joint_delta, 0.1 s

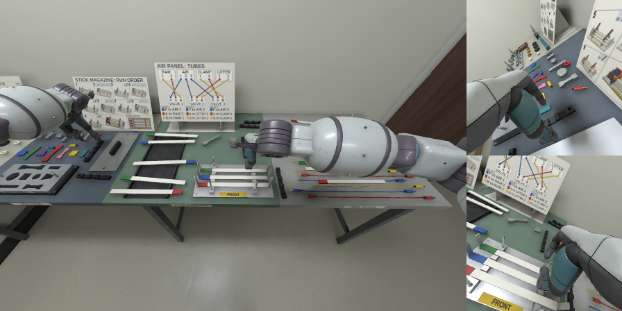R joints 95 47 -85 130 39 -82 90, 607 -58 954, 0 14 -99, 100 -5 -1, 11, tips 24 36 133, 26 80 136, 8 54 92. L joints 104 57 -94 54 56 -80 97, 797 756 908, -1 -2 -100, 3 -100 2, 48, tips 22 0 154, 23 -83 155, 9 -55 93. Torso joints 477. Base. Head 0 48. Camera 198 0 1437, 67 0 -74, 0 -100 0

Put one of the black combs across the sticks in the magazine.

R507585506505525553441501t500499500i500500500m500500500 L491495497493494511514491t500490499i500500500m500500500 B500500500 E500500
